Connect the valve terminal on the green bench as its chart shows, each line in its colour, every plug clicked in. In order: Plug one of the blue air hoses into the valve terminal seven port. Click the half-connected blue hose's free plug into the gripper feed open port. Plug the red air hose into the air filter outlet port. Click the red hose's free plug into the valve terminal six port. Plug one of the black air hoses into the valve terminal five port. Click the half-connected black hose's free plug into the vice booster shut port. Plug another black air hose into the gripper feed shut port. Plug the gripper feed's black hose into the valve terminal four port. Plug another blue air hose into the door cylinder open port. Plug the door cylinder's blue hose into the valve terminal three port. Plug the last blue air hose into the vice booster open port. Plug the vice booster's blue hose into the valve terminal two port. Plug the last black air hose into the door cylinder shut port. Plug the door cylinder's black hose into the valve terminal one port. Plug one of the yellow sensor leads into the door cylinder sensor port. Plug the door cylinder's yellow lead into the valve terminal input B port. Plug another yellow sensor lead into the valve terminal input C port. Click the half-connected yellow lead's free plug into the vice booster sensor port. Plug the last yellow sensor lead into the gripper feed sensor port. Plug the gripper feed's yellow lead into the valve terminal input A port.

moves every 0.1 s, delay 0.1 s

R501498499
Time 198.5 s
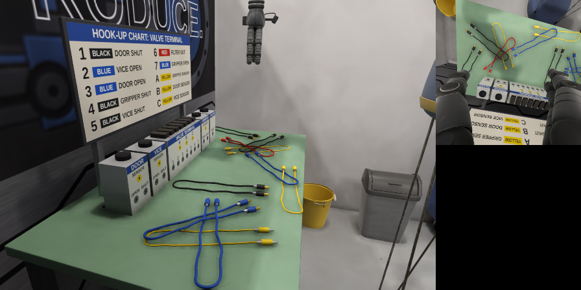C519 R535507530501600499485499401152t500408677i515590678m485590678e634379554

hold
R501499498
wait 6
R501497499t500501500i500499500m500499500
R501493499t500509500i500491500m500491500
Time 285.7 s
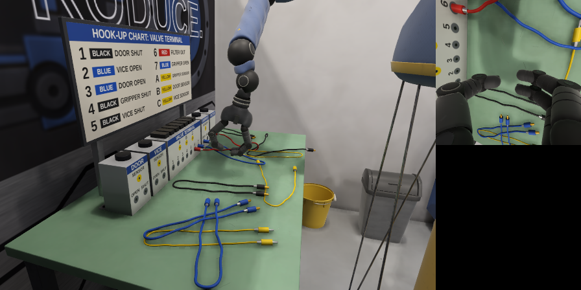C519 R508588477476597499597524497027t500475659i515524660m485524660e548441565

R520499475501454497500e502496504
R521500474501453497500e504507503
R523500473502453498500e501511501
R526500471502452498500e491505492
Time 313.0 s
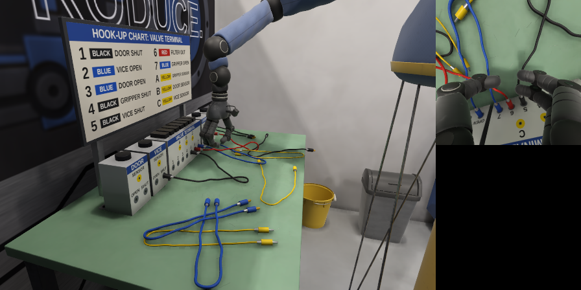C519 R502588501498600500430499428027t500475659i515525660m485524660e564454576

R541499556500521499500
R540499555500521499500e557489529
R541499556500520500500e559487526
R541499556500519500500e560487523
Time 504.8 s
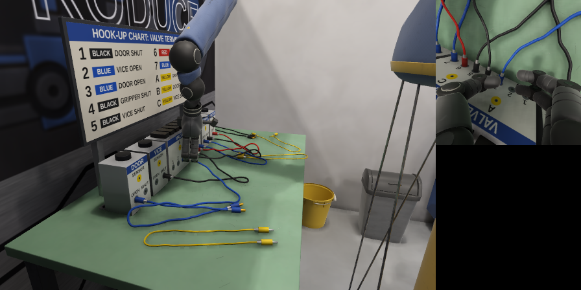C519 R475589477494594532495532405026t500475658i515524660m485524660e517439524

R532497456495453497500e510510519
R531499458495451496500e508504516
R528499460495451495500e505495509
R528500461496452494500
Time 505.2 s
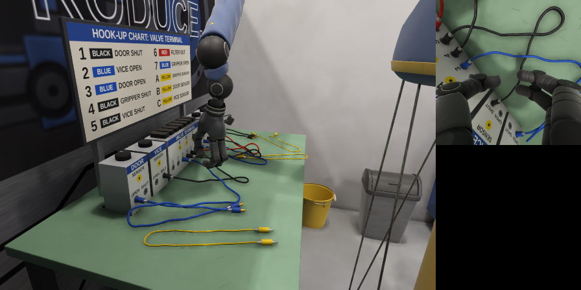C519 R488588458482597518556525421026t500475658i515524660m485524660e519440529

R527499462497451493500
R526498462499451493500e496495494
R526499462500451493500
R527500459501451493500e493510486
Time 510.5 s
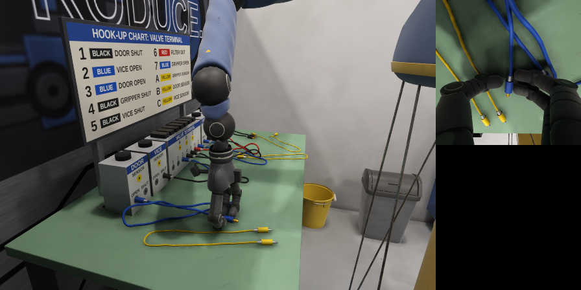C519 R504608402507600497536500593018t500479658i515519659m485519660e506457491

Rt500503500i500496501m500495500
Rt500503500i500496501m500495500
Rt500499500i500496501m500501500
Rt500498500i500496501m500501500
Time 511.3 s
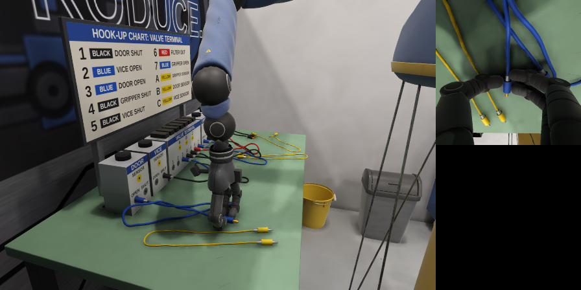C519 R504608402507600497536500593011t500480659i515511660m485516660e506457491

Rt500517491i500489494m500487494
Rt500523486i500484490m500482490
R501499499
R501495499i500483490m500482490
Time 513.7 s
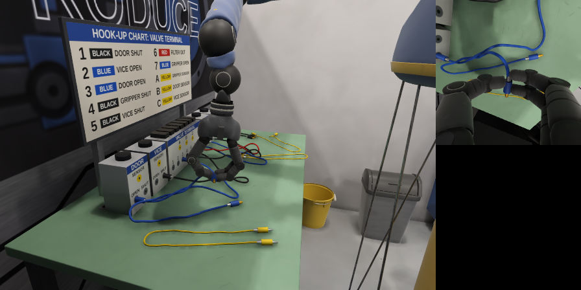C519 R495582413489599494599511497006t500484657i515511659m485514659e513450516

R482505512502548505500e496511486
R481504511503548505500e494512480
R480503511504548504500e493511476
R480504511505548503500e491506472
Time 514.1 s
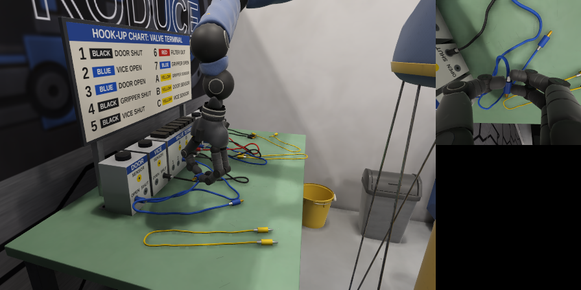C519 R488584419483598505579517441006t500484657i515511659m485514659e512454511

R479505511505548502500e485482459
R476505512505549502500e482465450
R473504514505546501500e488477461
R474506516505543500500e493492469
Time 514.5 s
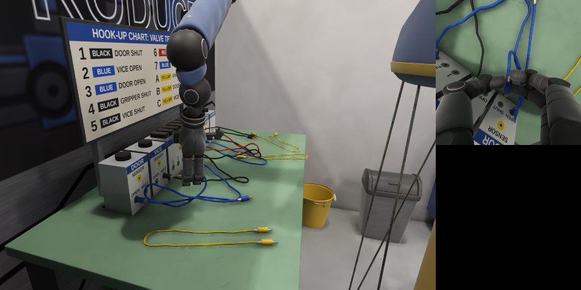C519 R477587425491597524513525404006t500484657i515511659m485514659e506448496

R477511517504532499500e496502477
R480515515502519500500
R485523515501509500500
R487526514
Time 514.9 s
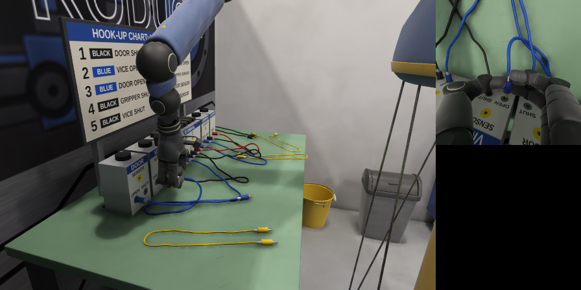C519 R467593433504596529474529408006t500484657i515511659m485514659e504448487

R488520510
R488509507
R493502503
R498500500
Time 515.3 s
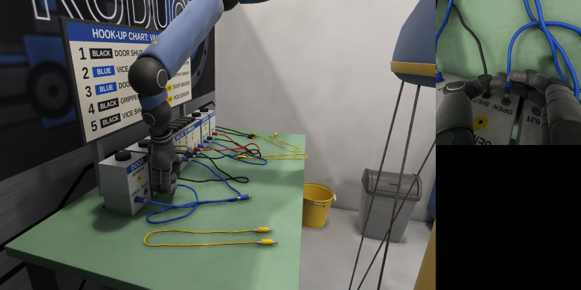C519 R462600437504596529474529408006t500484657i515511659m485514659e505454486

hold
hold
R498496500500500500500
R494494500500501499500
R494496500
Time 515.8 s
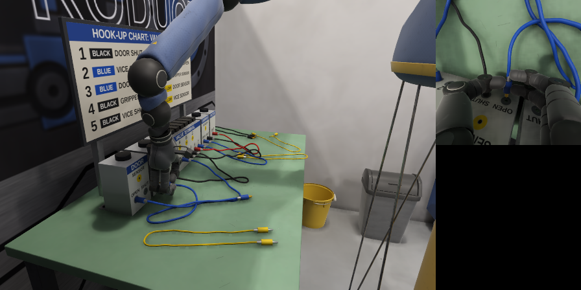C519 R461600437504596529474529408006t500484657i515511659m485514659e505454486

R497499500
R499501500
R498500501
R498499501
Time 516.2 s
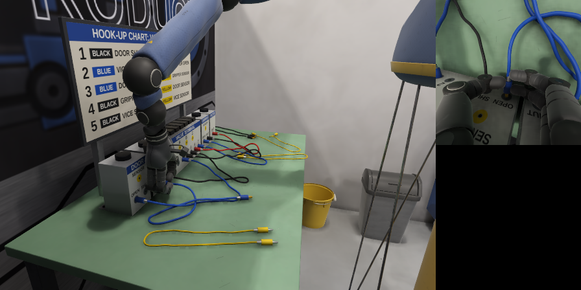C519 R459600437505596529473529408006t500484657i515511659m485514659e505454485

R497498500
R496498500
R496499501
R496499501
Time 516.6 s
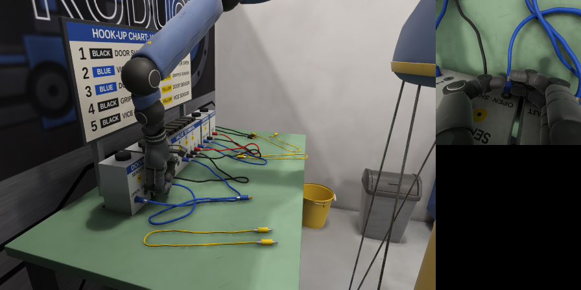C519 R458600438505596529473529408006t500484657i515511659m485514659e505454485

hold
R499498500
hold
hold
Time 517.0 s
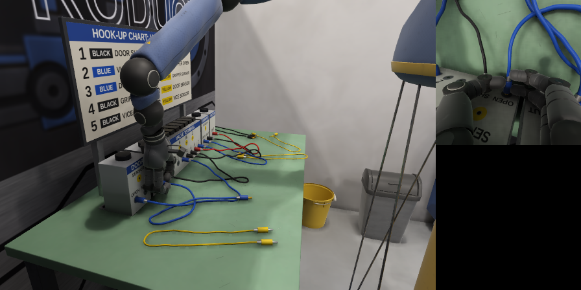C519 R457600438505596529473529408006t500484657i515511659m485514659e505455484

R496498501
R493498502
R491498503
R490498503
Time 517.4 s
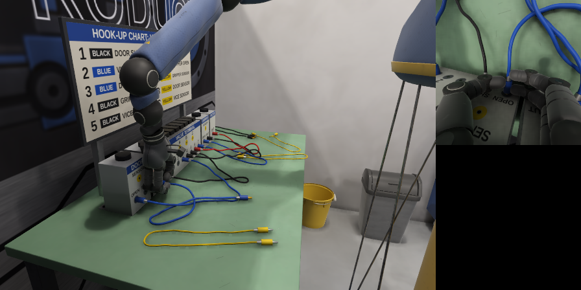C519 R457600438505596529473529408006t500484657i515511659m485514659e505455484

R490499503
R490498503
hold
R491498502e499501493
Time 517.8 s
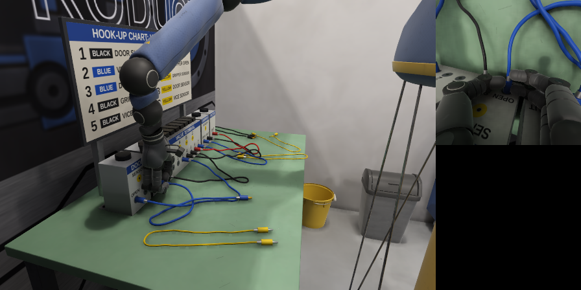C519 R455600438504596529474529408006t500484657i515511659m485514659e505455484

R495498501e499499494
R498498500
R499498500
hold
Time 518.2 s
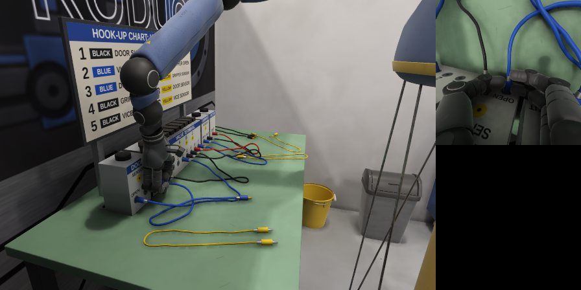C519 R456600438504596529474529408006t500484657i515511659m485514659e505454484

hold
Rt500518489i500485492m500484492
Rt500507495i500496496m500494496
Rt500495501i500509500m500506500
Rt500490502i500513501m500510500
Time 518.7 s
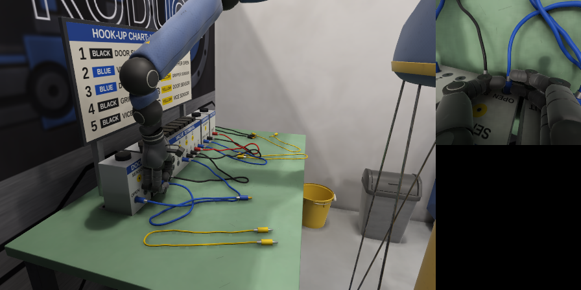C519 R456600438504596529474529408007t500483657i515512659m485515660e505454484

Rt500489503i500514502m500511501
Rt500493501i500508501m500510501
Rt500498499i500503500m500508501
Rm500507501
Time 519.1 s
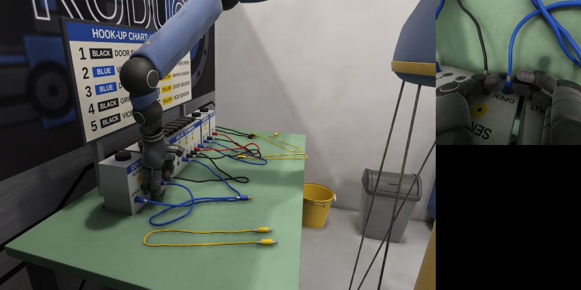C519 R456600439504596529474529408028t500473659i515525660m485523659e505454484

Ri500499500
Rt500501500
Rm500503501
Rm500502501
Rm500501501
hold
R500492497m500500501
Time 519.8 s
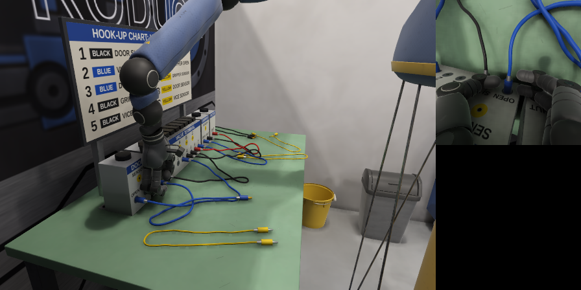C519 R455600439504596529474529408028t500475658i515524660m485527660e505454484

R501483493
R504475490500498499500m500499501
R509473489499492499500m500498500
R517477490499481500500m500498500
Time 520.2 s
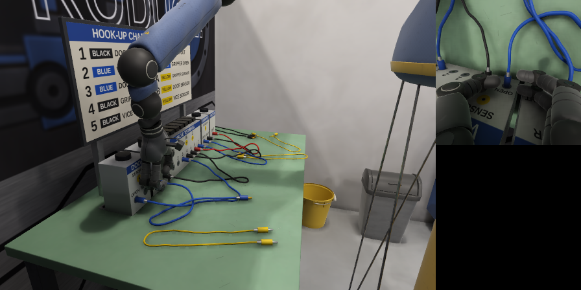C519 R456595437504596529475529408028t500475658i515524660m485527661e504450484

R526485492498468500500m500498499e501477516
R531492494497458499500
R532495496497453498500e508494536
R529497498497452497500
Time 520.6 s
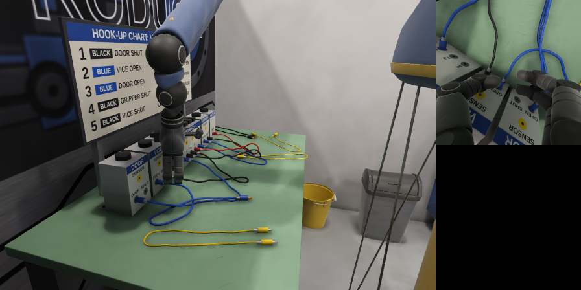C519 R466588433491597524524526406027t500475658i515524660m485525660e505440492

R527500499497452497500
R525500498497452497500e508487530
R525498497498452496500
R524498498499452496500e508486523
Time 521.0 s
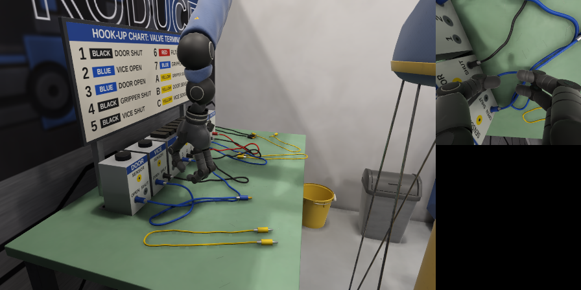C519 R476588432483598512575521438027t500475658i515524660m485525660e509437505

R524498498499451496500e508485521
R523498498499450495500e506487516
R523499498500450495500e504487509
R522498498501451496500e502484503
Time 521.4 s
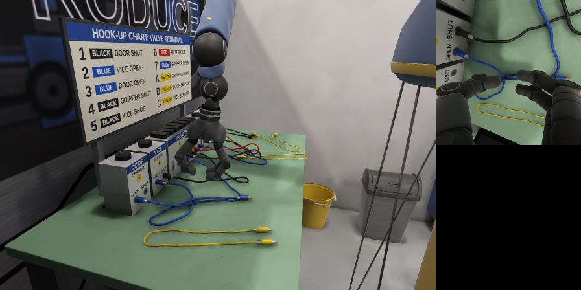C519 R487588431486599498598514512027t500475658i515524660m485525660e511430512

R524500498502452496500e500488498
R524498497503451497500e498487492
R525500497503451497500e496487485
R526501497504452497500e497498491
